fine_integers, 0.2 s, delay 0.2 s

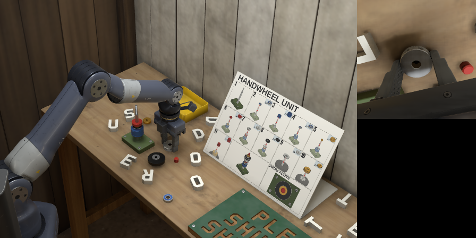R 408 -472 834, 0 1 -100, -80 -60 -1, 44. Base. Camera -1140 -375 2153, 79 -6 -61, -8 -100 0
40808,-47242,83419,-28003,14088,-30,4427,0,0,0

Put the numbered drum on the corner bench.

40765,-47198,83343,-27996,14082,-31,5927,8,6,0
